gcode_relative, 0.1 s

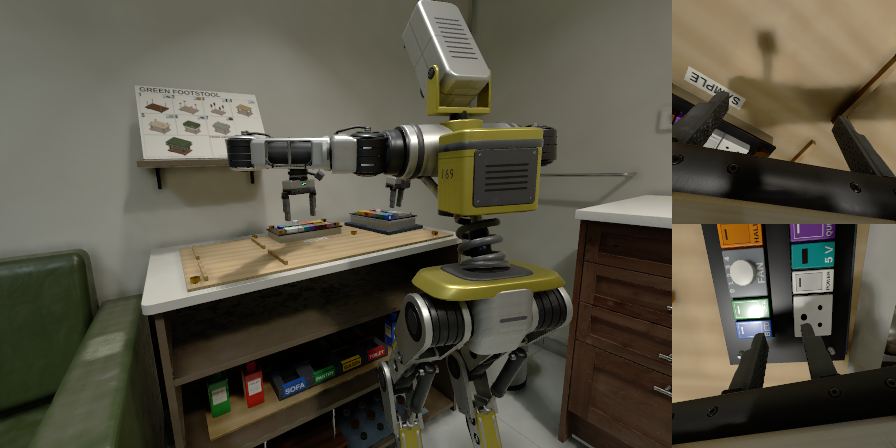R 570 -48 919, 15 9 -99, 53 -85 0, 36. L 402 364 926, 0 0 -100, -65 76 0, 110. Base. Camera -634 421 1075, 97 -17 -18, -18 -98 -4

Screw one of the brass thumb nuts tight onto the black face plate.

T1 G91 G1 X-10.4 Y-6.4 Z1.0 A-0.3 B0.5 C8.5 S39.3
